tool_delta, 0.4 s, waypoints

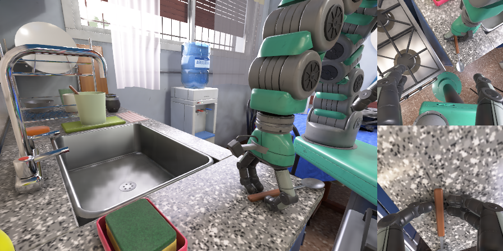R 152 239 300, 0 100 0, -32 0 95, 23, tips 0 -21 129, 12 19 130, -12 19 130. L 320 46 240, -34 94 -2, -12 -3 99, 126, tips 0 75 145, 12 -74 147, -12 -74 147. Camera 384, 1 29 96, 100 -2 0

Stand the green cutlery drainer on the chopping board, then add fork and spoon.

R499500502500500500486t500505500i500491500m500491500 L500500500
